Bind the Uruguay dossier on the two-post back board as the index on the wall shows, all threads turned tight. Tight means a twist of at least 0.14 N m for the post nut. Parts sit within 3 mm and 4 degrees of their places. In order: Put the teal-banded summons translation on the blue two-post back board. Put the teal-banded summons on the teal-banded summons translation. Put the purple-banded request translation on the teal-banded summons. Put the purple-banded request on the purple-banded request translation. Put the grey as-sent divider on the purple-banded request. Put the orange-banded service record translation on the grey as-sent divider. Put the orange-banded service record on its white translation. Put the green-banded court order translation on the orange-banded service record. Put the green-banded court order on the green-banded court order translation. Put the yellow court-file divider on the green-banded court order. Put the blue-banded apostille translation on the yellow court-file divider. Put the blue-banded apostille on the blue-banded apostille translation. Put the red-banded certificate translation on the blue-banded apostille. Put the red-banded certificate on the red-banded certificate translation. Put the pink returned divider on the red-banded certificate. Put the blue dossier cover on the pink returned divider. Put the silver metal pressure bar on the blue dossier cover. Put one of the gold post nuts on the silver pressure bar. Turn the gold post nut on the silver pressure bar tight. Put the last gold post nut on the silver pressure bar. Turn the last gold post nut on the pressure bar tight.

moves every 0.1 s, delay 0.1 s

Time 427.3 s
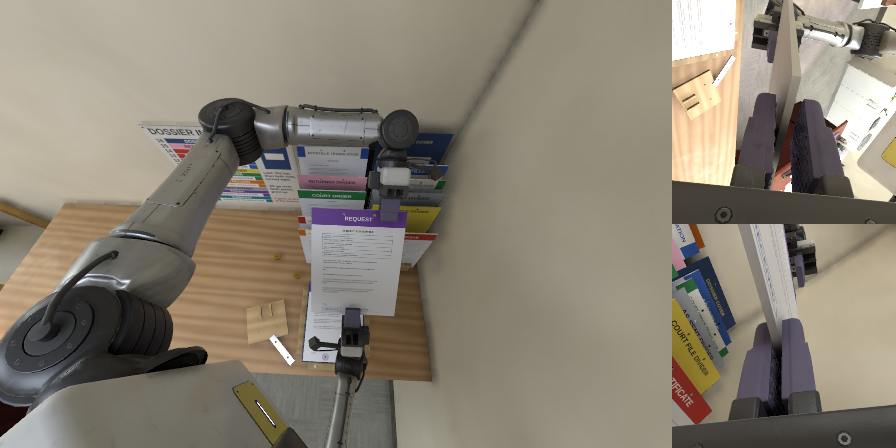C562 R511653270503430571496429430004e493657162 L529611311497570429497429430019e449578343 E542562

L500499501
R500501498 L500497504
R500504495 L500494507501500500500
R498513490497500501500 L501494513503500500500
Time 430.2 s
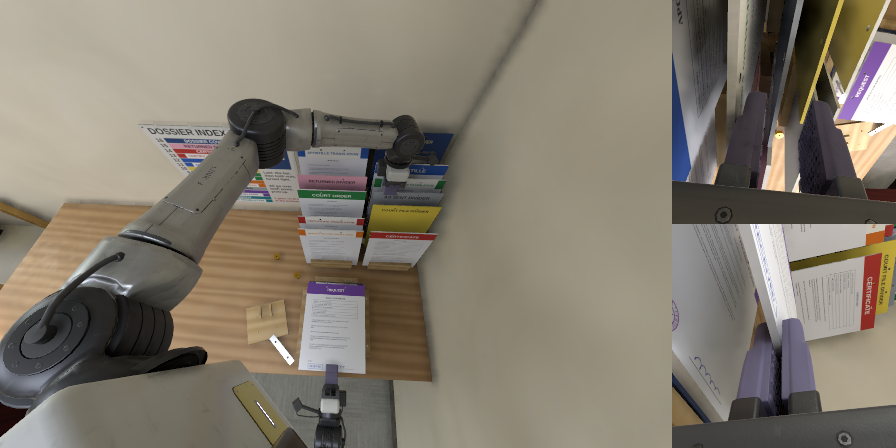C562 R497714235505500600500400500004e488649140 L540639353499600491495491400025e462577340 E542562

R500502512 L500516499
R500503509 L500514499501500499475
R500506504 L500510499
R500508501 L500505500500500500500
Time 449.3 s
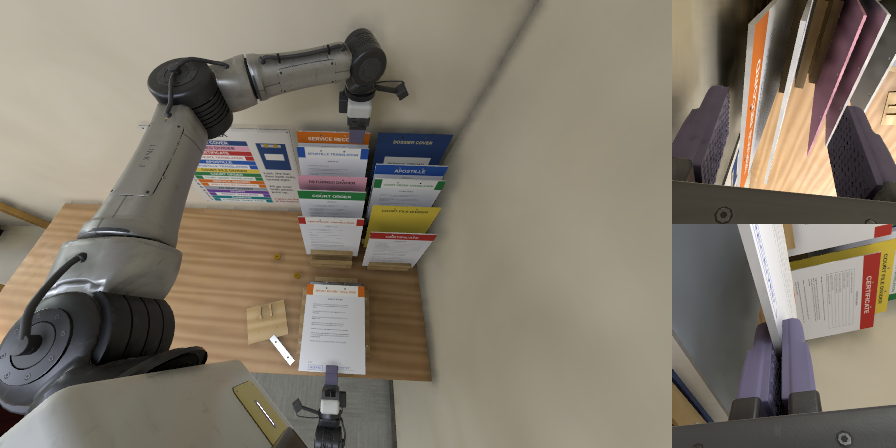C562 R497715234505500600500400500004e488649140 L514606378500600509495509400066e438562344 E542562

R501499500500500500500 L500502500
hold
hold
R500500502 L500503500
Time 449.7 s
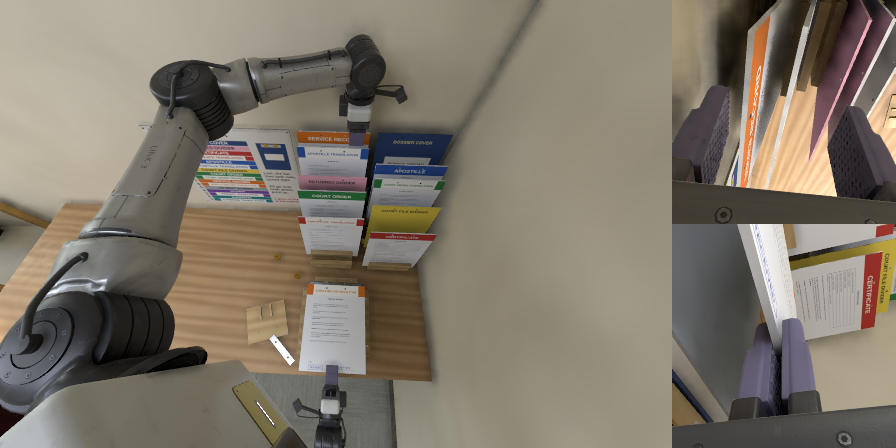C562 R497715234505501600500400501004e488649140 L514608378500600509495509401066e438563344 E542562

R500500506 L500506500
R500500510 L500511501
R500501513 L500515501
R500502511 L500516501
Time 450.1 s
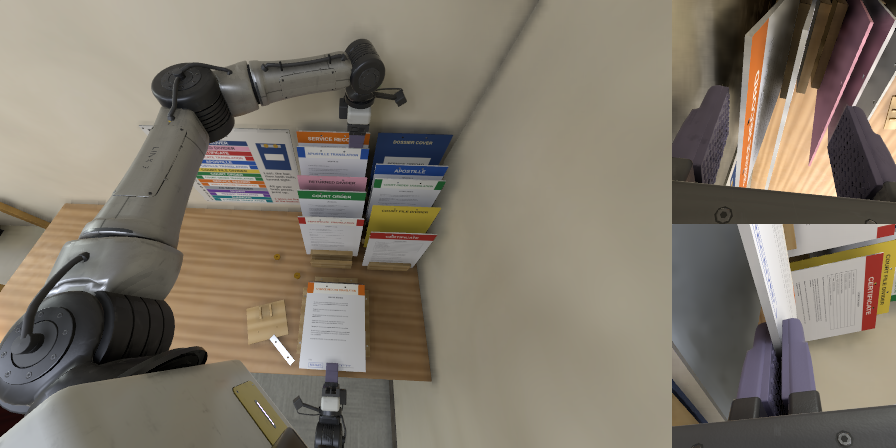C562 R497715236505501600500400501004e488650141 L514610378500600509495509401066e438564344 E542562

R500504509 L500514500499500500460
R500506505 L500511499498500500460
R500507501 L500507497498500500460
R500509499 L500504497498500500500
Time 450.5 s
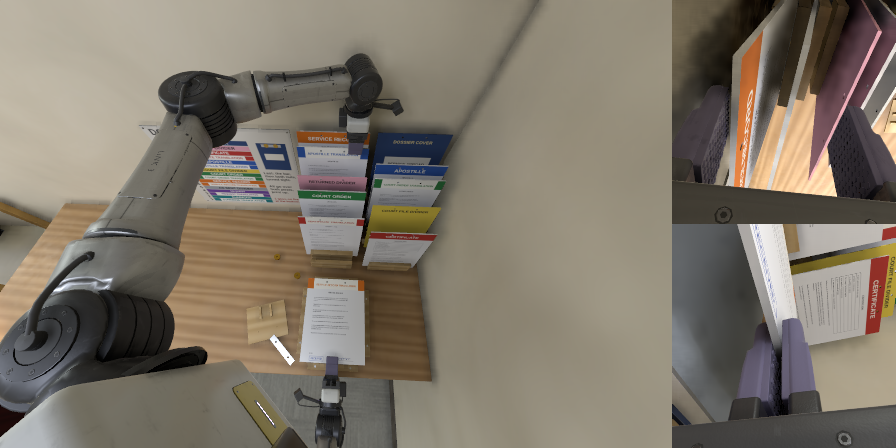C562 R497717240505501600500400501004e489651145 L514616378500600508495507400066e438567344 E542562

R501509500 L500502497498500500460
R501508500 L500500498498500500460
R500506500 L500500499499500500460
L500500500500500500464
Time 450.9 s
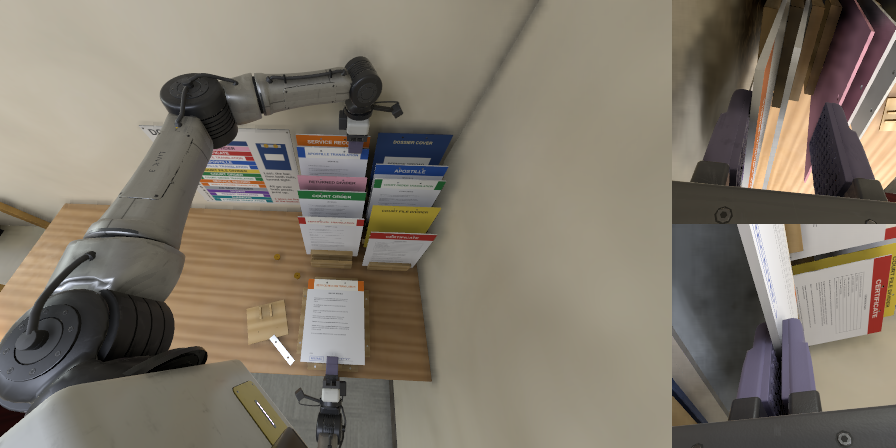C562 R497721240505499600500400499004e491653149 L514617377500600505495505400036e438568344 E542562

hold
L500500500
hold
hold
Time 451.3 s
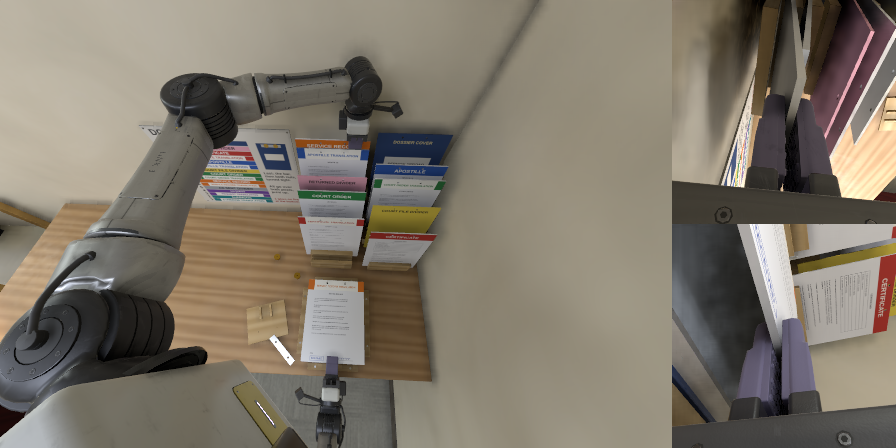C562 R497722240505501600500400501004e490653149 L514617377500600505495505400004e438568344 E542562

hold
hold
R500501500500499500500 L500493500
R500504500499499500500 L500483499
R500506501497500500500 L500467499501500500500e497483499
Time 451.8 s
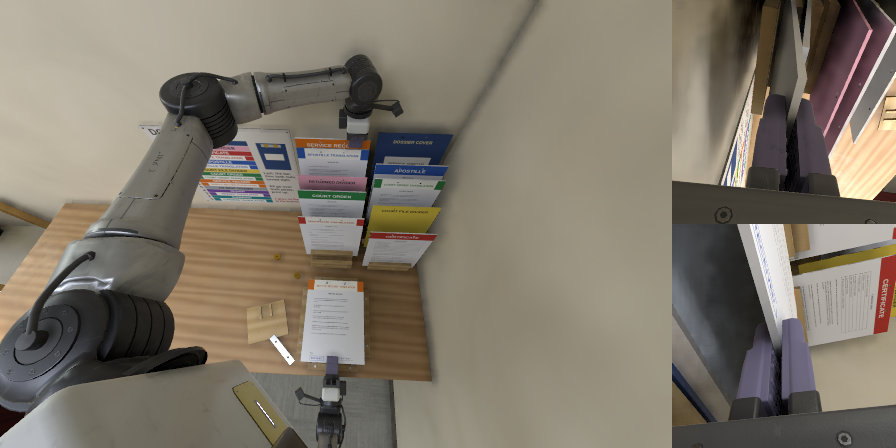C562 R497722240504501600500400501004e491653149 L514615377500600505495505400004e438567344 E542562

R500507501495500500516 L500455499502500500500e499478499
R500506501497500500500 L500448499502500500500e500476498
R500504500498500500500 L500446498502500500500e503476498
L500445498e504476497
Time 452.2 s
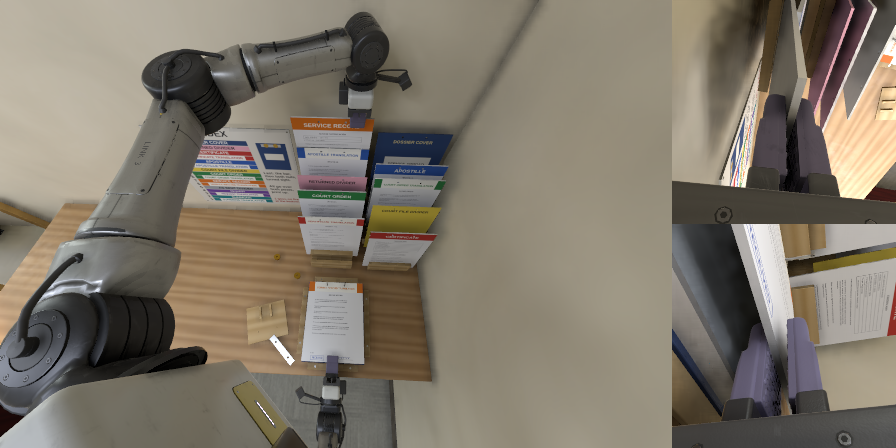C562 R497725240505507600500400507013e491653149 L514596376500600507495507400004e438559344 E542562

L500446498502500500500e504475496
R500501497499500500500 L500447494504500500500
R500502494498500500500 L500448489506500500500
R499503488498500500500 L500450484508501500500
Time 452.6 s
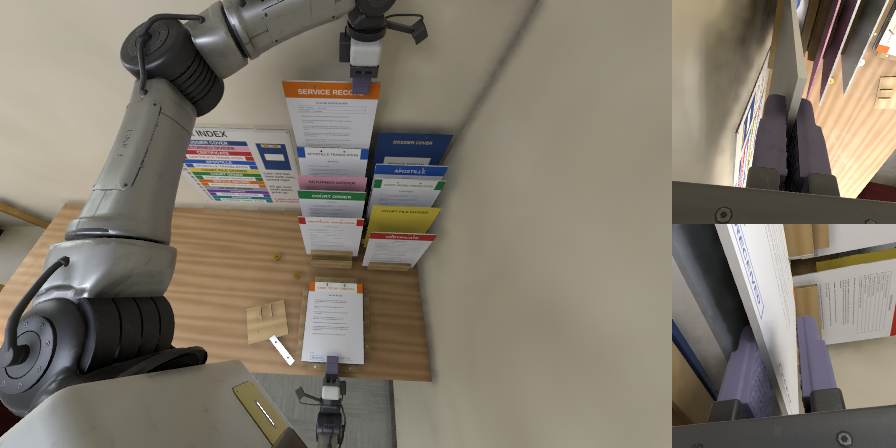C562 R497725240505508600500400508020e490653149 L514576375501599510496510401004e439549342 E542562

R500501484 L500453480509501500500e497475493
R501496485 L501465476e494473491
R502489489503500500500 L502481473500500500500e497480493
R504477501509500500500 L505503471494500500500e501497499
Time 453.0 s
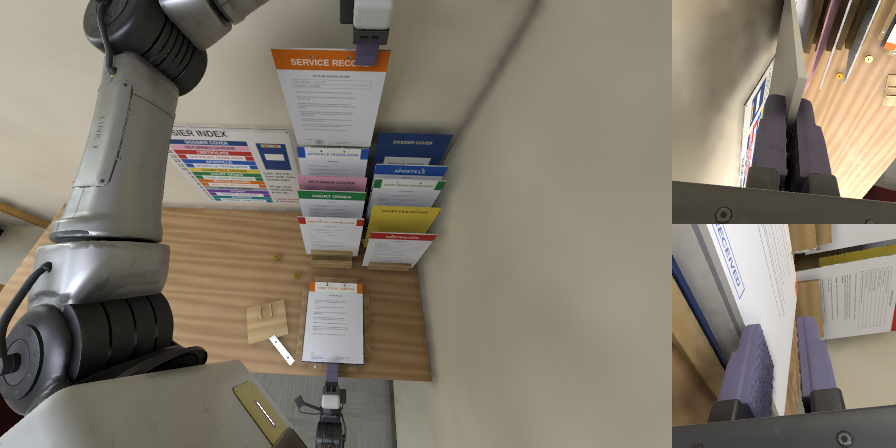C562 R497725234505510599500401510020e490652145 L514556366501598521495521402004e438538339 E542562

R507465513514501500500 L508522470488500501500e503509503
R509456522517501499500 L509533469483500501500
R510452525519500499500 L509538468481500501500
R511451525519500499500 L509539468481500502500
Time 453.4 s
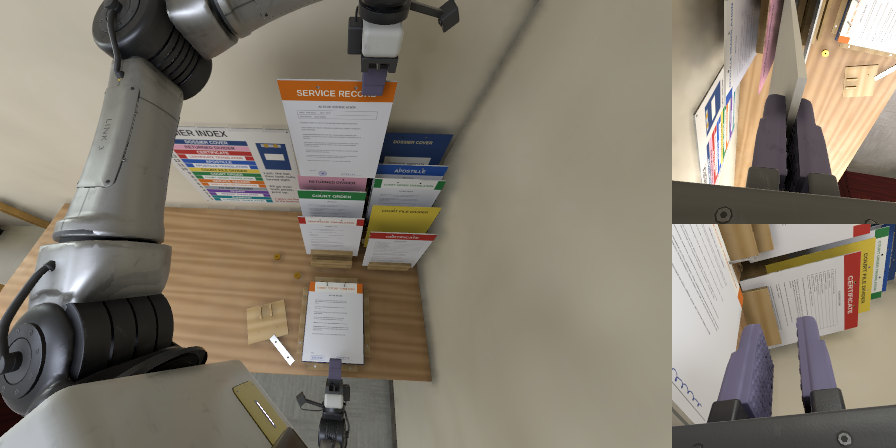C562 R500709240505489599499401489020e490651142 L517565351501600501495501400004e439540340 E542562

R511451525519500499500 L510538468481500502500
R510451525520500499500 L510538467481500501500e508523505
R510452524520500499500 L510539468482500501500e506523504
R510452524519500499500 L510538468481501501500e508526504
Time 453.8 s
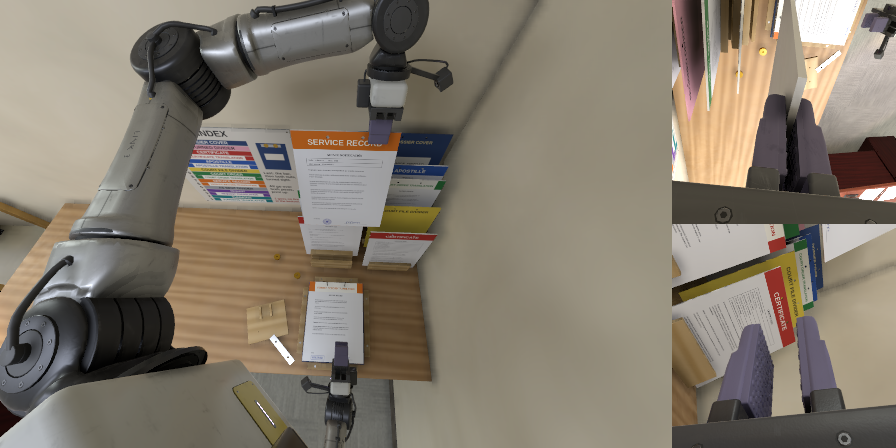C562 R505687250505461592498408461020e491652146 L521582337499596474496474404004e441550343 E542562

R510452524519500499500e507507518 L509538468481501501500e508527503
R510454523518500499500 L509537468481500501500e509529502
R509458520517500499500 L510537469481500502500e509535501
R506468515513500500500 L510535470482500501500
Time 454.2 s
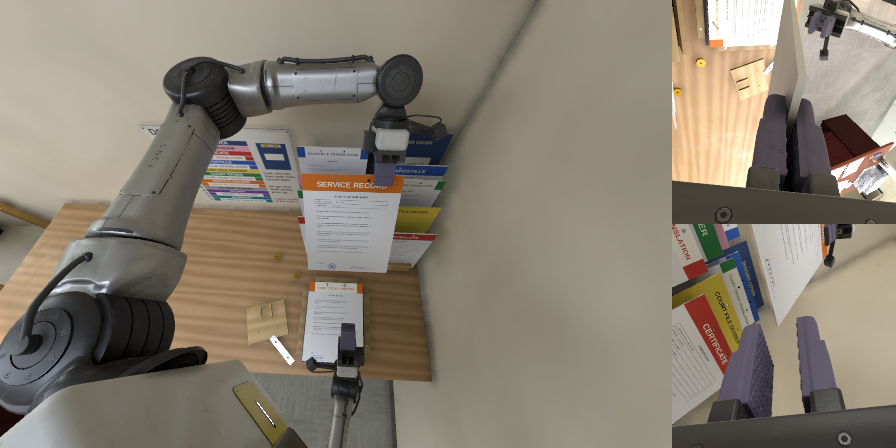C562 R509667260504437578497422437020e493655154 L526598323498585448496448415004e444561344 E542562

R504480510508500500500 L509532472484500501500
R502490504504500500500 L505524479487500501500
L504515486491500501500
R500500500 L502507494
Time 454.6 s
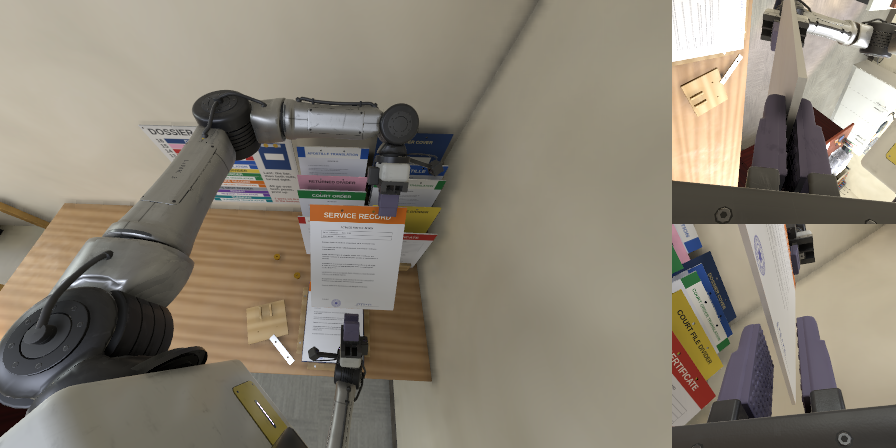C562 R510659264504429571497429429020e494656159 L529609313497573432496432427004e448574343 E542562

hold
hold
hold
R500498503
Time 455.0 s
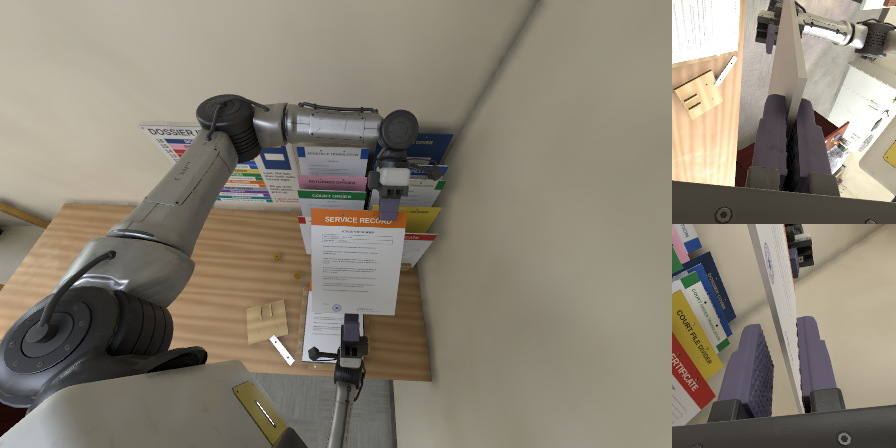C562 R510659264504429571497429429020e494656159 L529611312497571430496430429004e449576343 E542562

R501494506
R501489511 L500499500499500501500
R501487513
R500489512 L500500500499500500500
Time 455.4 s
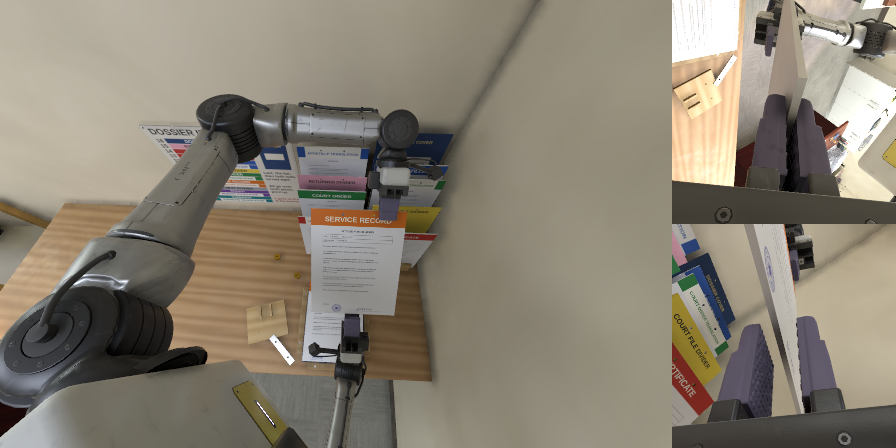C562 R511656267504429571497429429020e494656161 L529611311496571430497429429004e449576343 E542562

R500492508
hold
R500499501
hold
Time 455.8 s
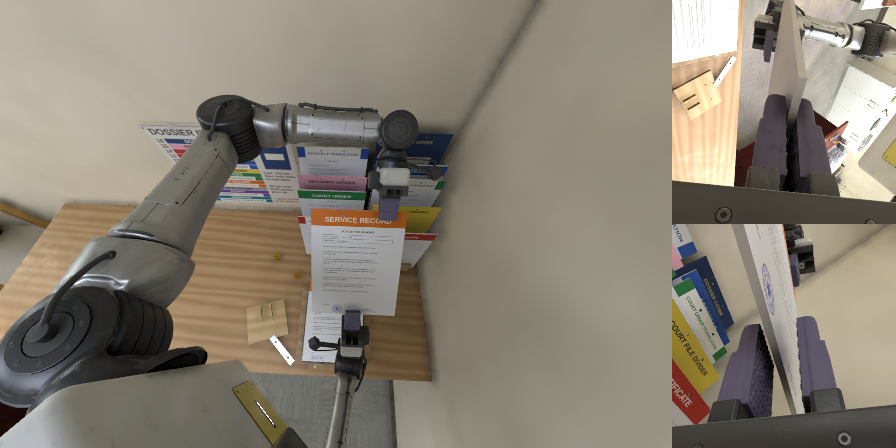C562 R511653270504429571497429429020e494657163 L529611311497571429496429429004e449576343 E542562

R500500500500500500480
hold
hold
hold
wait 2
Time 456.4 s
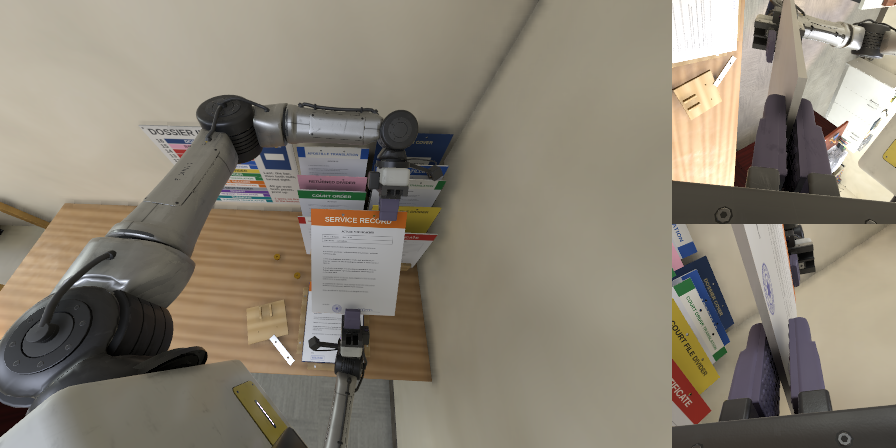C562 R511653270504429571497429429006e494657163 L529611311497571429496429429004e449576343 E542562

hold
hold
L500500500500500500518
hold
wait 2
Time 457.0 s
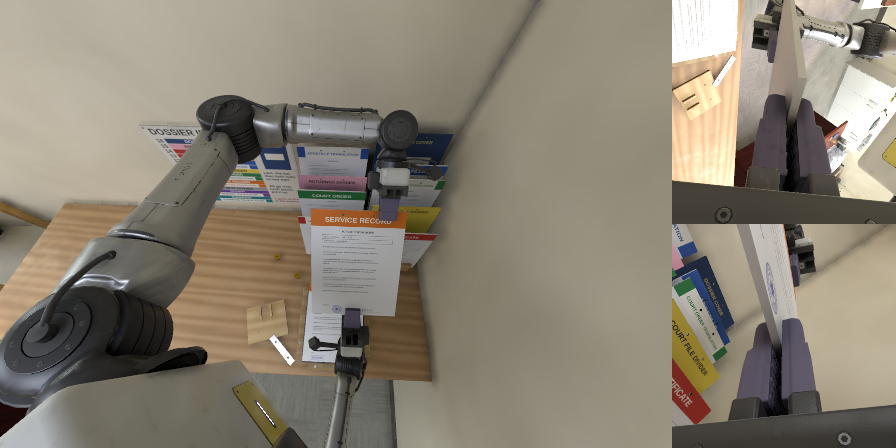C562 R511653270504429571496429429004e494657163 L529611311497571429496429430004e449576343 E542562

hold
hold
R500500499 L500498502
R500502498 L500495505
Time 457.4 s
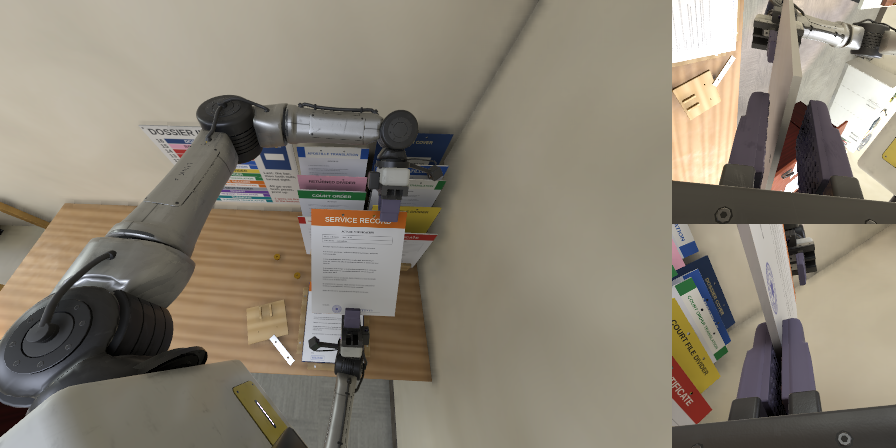C562 R511653270504430571497429430004e493657163 L529611311497570429497429430022e449576343 E542562

R499509494498500500500 L501493511502500500500
R496518488495500500500 L503494519504500500500
R493529481491500500500 L505498526508500500503
R491538477487500501500 L507505531512500500500
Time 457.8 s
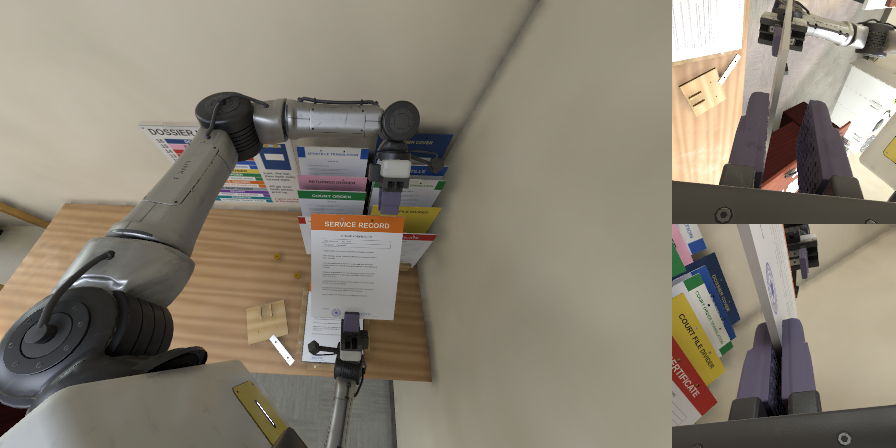C562 R510657267504432574497426433004e493656160 L530608316497572431496431428022e450575343 E542562

R490544474484500501500 L509510534516500499500e510489499
R489547473483500501500 L510513537518500499500e512488499
R489548473482500501500e496493479 L510514538518500499500
R488548473482500501500 L510514538518500499500
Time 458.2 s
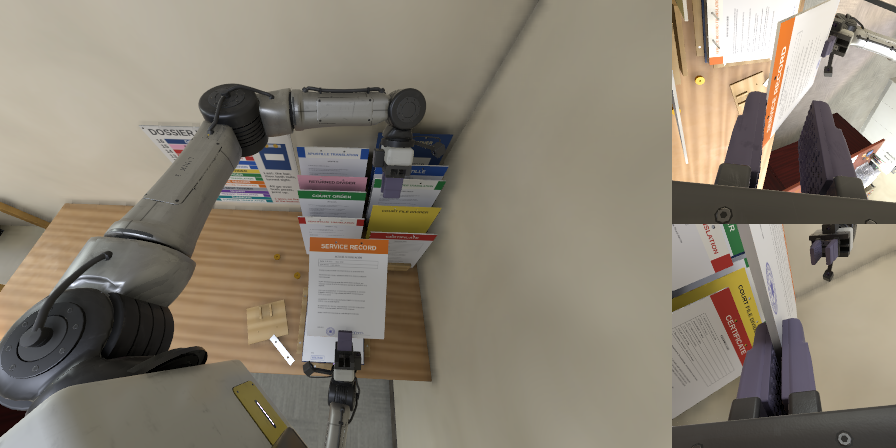C562 R506676256504451587498413451004e491654149 L533612331497585448496448415025e454571343 E542562

R488547472483500500500 L510513538518500499500
R489549472483500500500 L510515538518500499500
R489547473483500501500 L510514536518500499500
R489545474483500501500 L509515535517500499500
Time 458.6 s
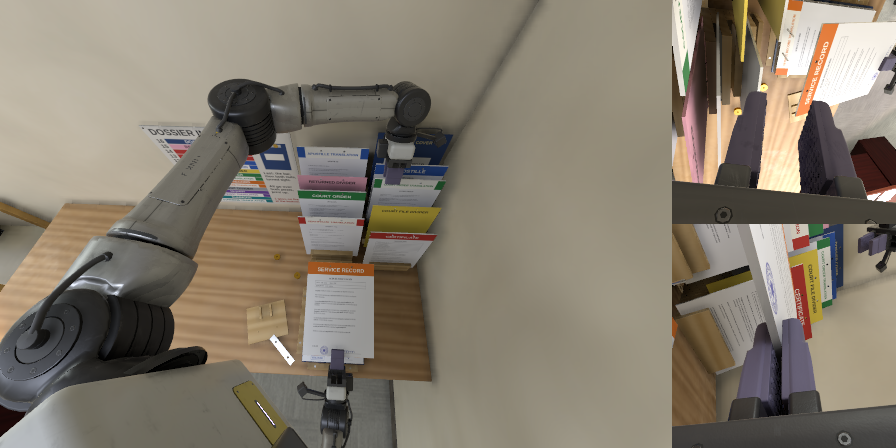C562 R501695246505474596498404474004e489650142 L537618345498595468496468405025e459569342 E542562

R491537478486500501500 L507518528514500499500
R494526484490500500500 L505522518510500500500
R497515491495500500500 L503521508505500500500
R499506497 L502516502502500499500
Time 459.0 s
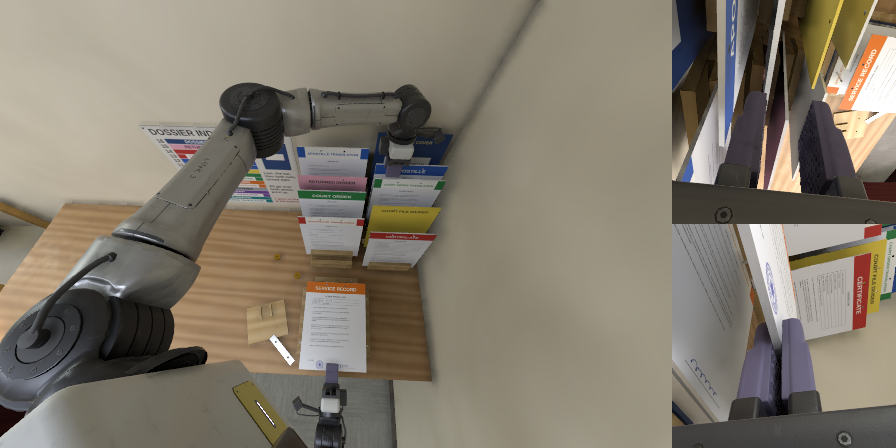C562 R497714235505499600500400499004e488649140 L540626359499600491495491401025e463570340 E542562

R500500500 L500510501
L500504500
L500501500
hold
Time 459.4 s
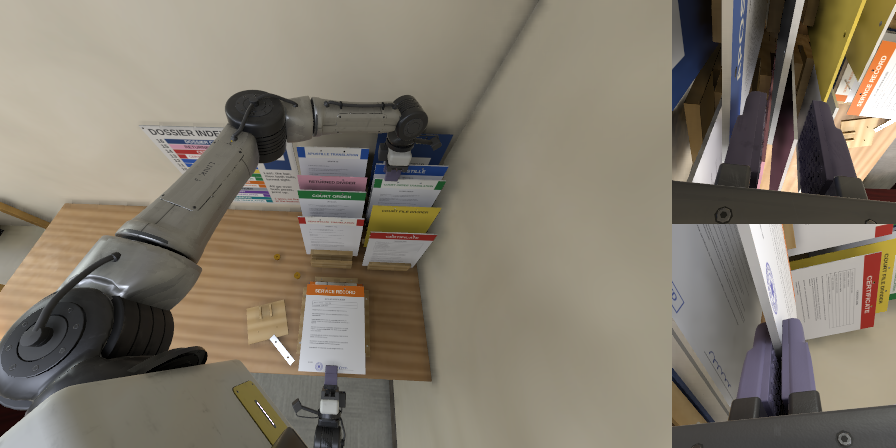C562 R496715234505501600500400501004e488649140 L541631360500600493495493400025e463573340 E542562

hold
R500500503 L500503500
R501500506 L500506499
R501500510 L500511499
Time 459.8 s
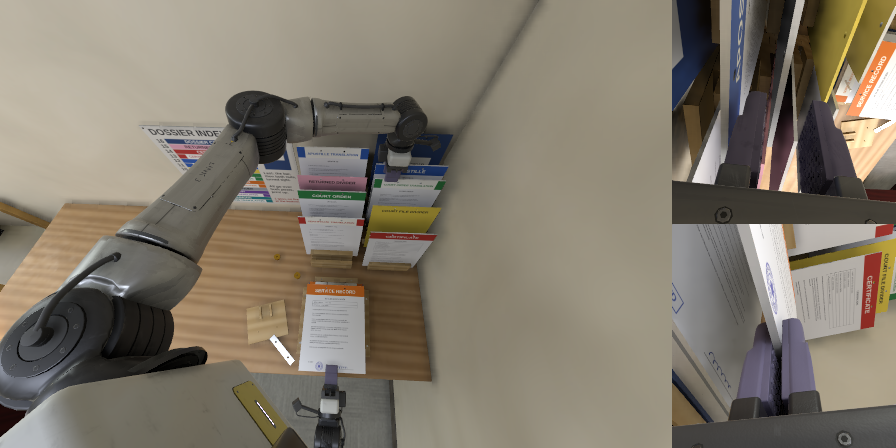C562 R496715235505500600500400500004e488649140 L541632360500600493495493400025e463573340 E542562

R501501513 L500516499
R500503512 L500517499
R500504509 L500514499500500500475e502503499
R501505505 L500510499
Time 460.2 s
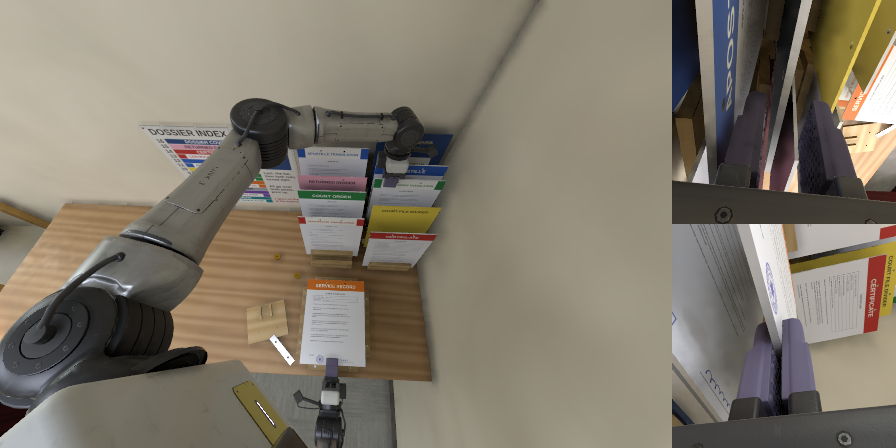C562 R497716239505500600500400500004e489651144 L541637359500600493495493400025e464576340 E542562

R501507501 L500505500
R500509500
R500510500
R500507500
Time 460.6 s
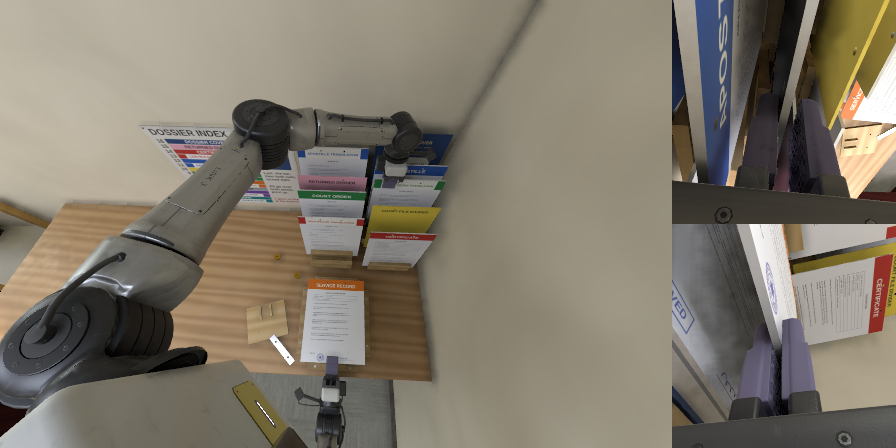C562 R497720240505500600500400500004e490652147 L541640359500600493495493400007e464577340 E542562

R500504500
R500502500
hold
hold
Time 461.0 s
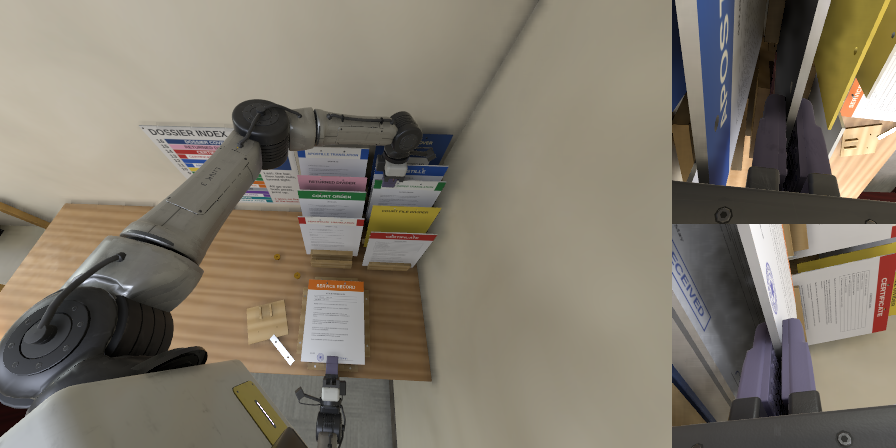C562 R497722240505500600500400500004e491653149 L541640359500600493495493400004e464577340 E542562

hold
R500500500499500500500 L500492500
R500502501498500500500 L500482500501500500500
R500504501497500500500 L501467500
R500504501496500500516 L500456499501500499500
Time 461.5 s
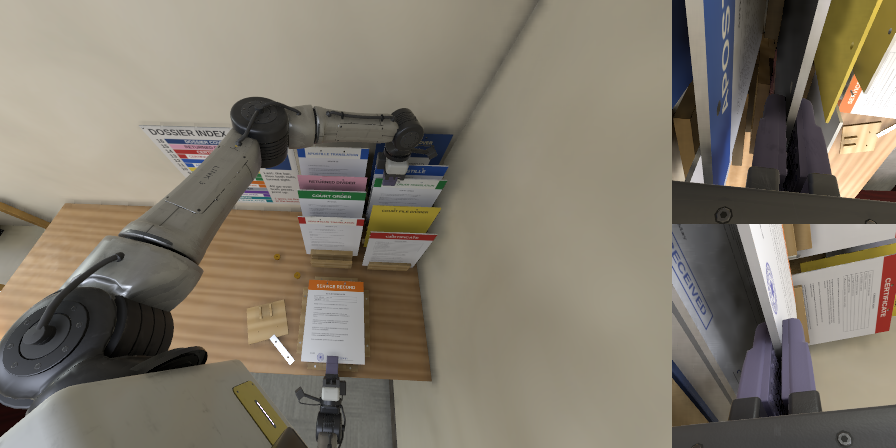C562 R497722240505502600500400502004e491653149 L541638359499600493495493400004e464575340 E542562

R500503501497500500500 L500448499502500499500
R500502501498500500500 L500446499502500500500e498472501
L501445499e499470499
R501500499 L501445499502500499500e498470498
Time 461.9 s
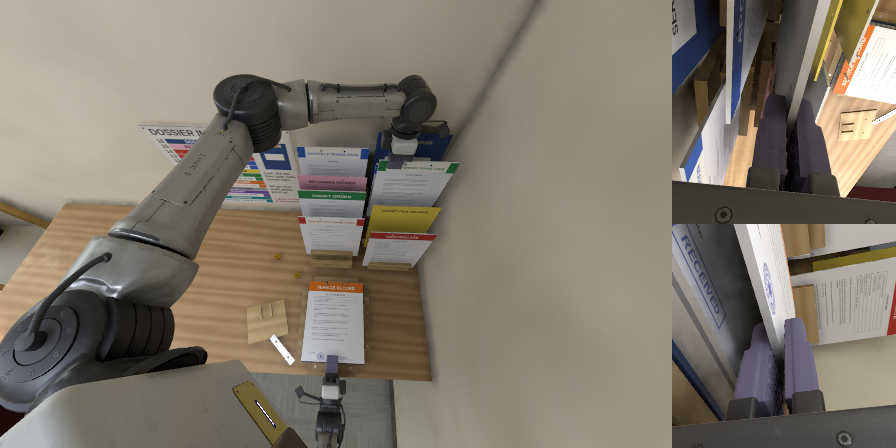C562 R497724240505508600500400508011e490653149 L540616358499600496495496400004e462565341 E542562

R500501497 L500446497503500499500
R499502494499500500500 L500446494504500499500
R500502489498500500500 L500448490505500499500
R500501484 L500450486505500500500e498471494
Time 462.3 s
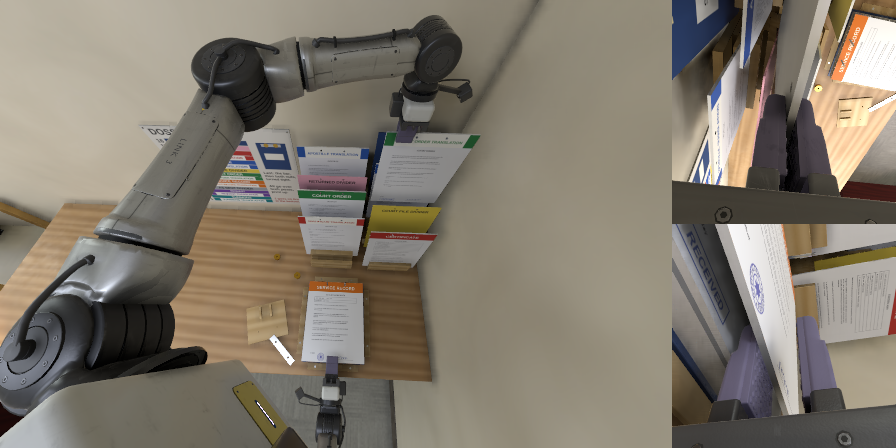C562 R497724239505509599500400509020e490652148 L540592357500600500495500400004e461552340 E542562

R500498483500500500500 L497457483504500500500
R501491488503500500500 L492468482501500500500
R504479500509500500500 L484489479494500500500
R506467512513500500500 L477508476488500500500
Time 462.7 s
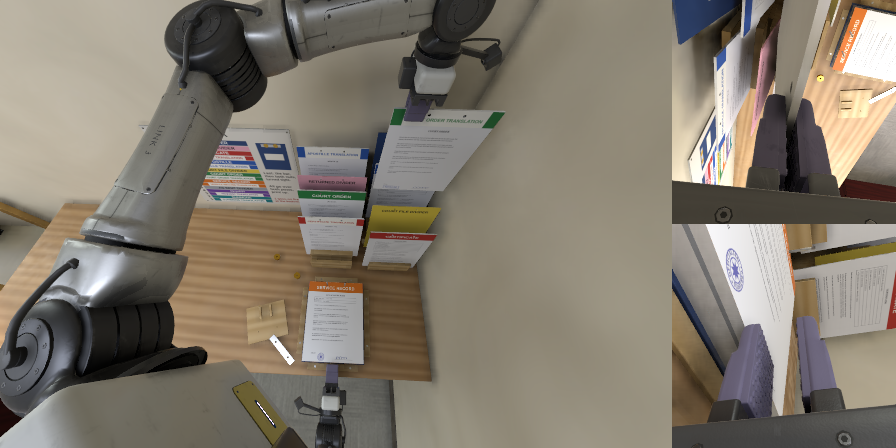C562 R497723233505508600500400508020e490651143 L539574350500600505495505400004e459542338 E542562

R509458521516500499500 L472523475484500500500
R510453524518500499500 L469530473482500500500e467522510
R511451525519500499500 L468533473481500501500e465522508
R510451525520500499500 L468532473481500501500
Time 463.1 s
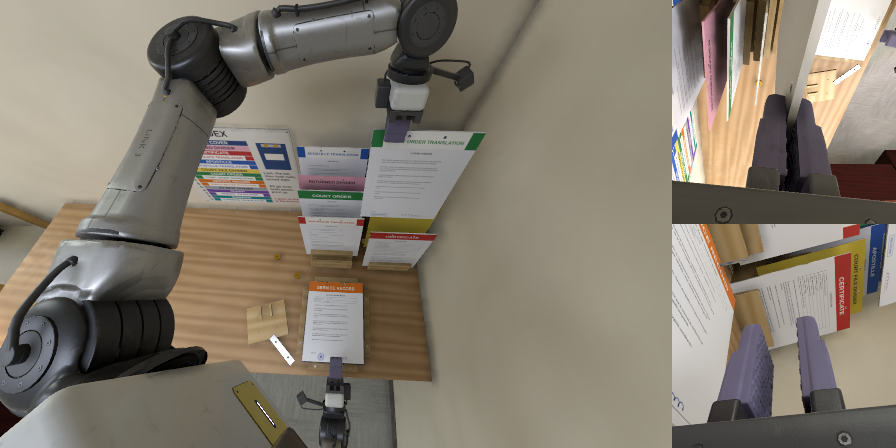C562 R501706241505486599499401486020e490651142 L527581339500599484495484401004e447549342 E542562

R510451525520500499500 L468531473481500501500
R510452525519500499500 L468531473481500501500
R510452525519500499500 L468531473480500501500
R510452524519500499500 L468531473481500501500
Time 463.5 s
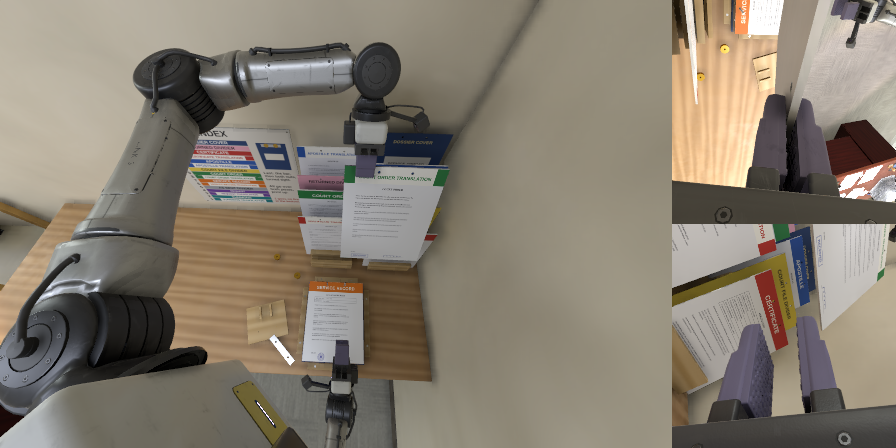C562 R505685251504458591498409458020e491653147 L514595327498591458495458409004e433560344 E542562

R510454523519500499500 L469530475482500501500
R509458521517500500500 L472527477483500500500e473518496
R507468516513500500500 L478520482486499500500
R504480510508500500500 L486513489491499501500
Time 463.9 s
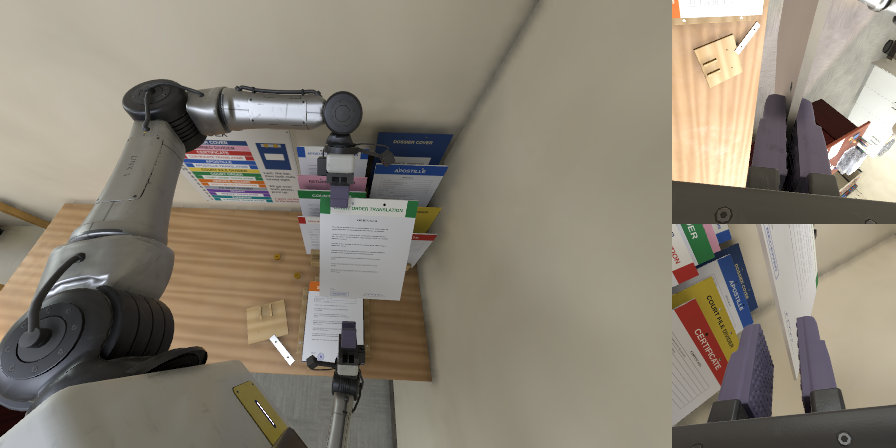C562 R509667260504437578497422437020e493655156 L502606317496578438496438422004e420570343 E542562

R502490504504500499500 L494506494
R501497501
hold
L500500501499500499500
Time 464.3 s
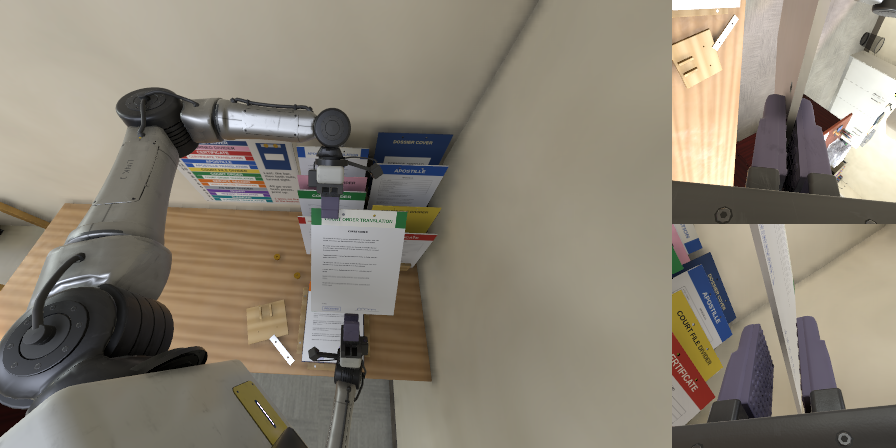C562 R510659264503429571496429429020e494656159 L497611313496571430497430429004e417572342 E542562

hold
hold
R500497503
R501494506
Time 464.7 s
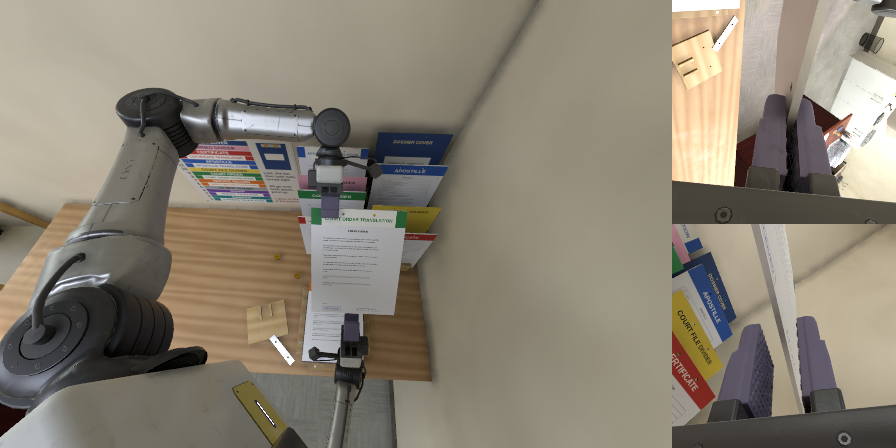C562 R510659264503429571496429429020e494656159 L497611313497571430497429429004e417572342 E542562

R501489511
R501487513
R500489512
R500492508
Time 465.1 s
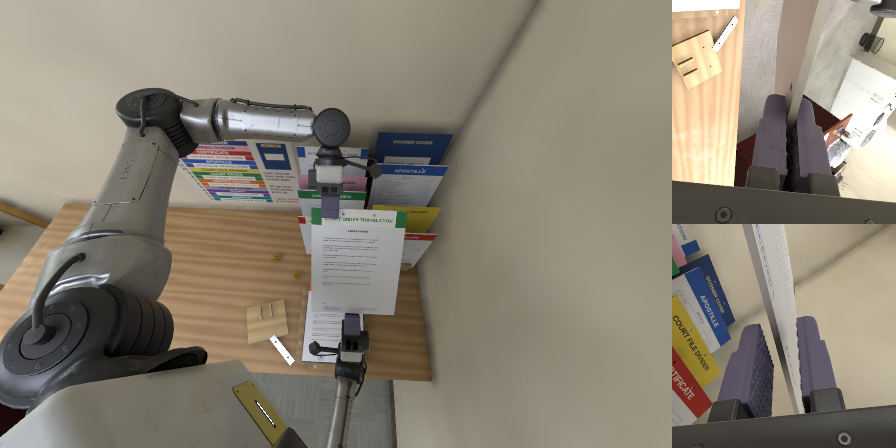C562 R511655268503429571496429429020e493656162 L497611313497571430497430429004e417572342 E542562

hold
R500499501
hold
R500500500500500501480
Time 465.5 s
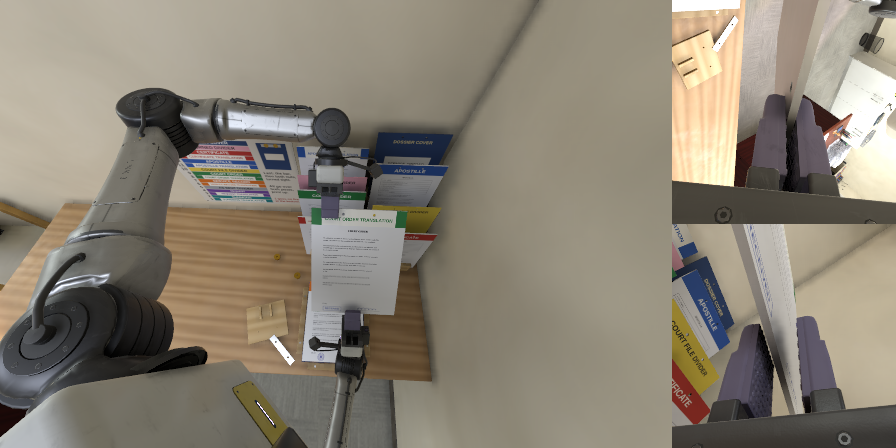C562 R511653270503429571496429429020e493657163 L497611313497571430497430429004e417572342 E542562

hold
R500500500500500500500
hold
hold
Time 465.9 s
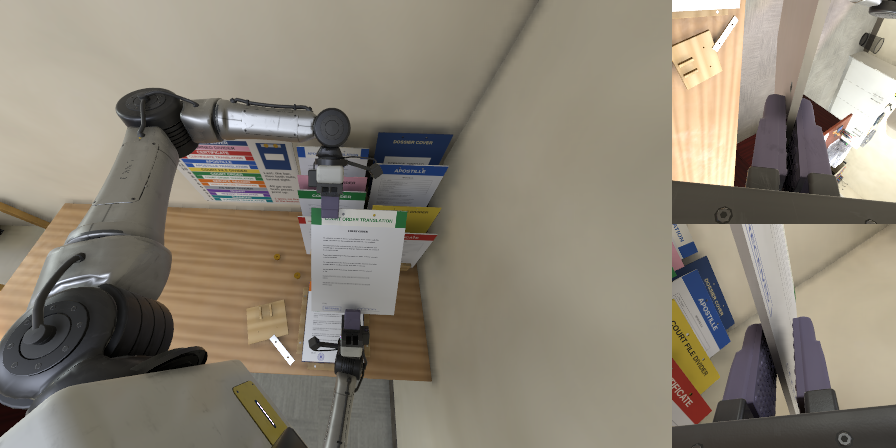C562 R511653270504429571497429429015e493656163 L497611313497571430497430429004e417572342 E542562

hold
hold
hold
L500500500500500500518
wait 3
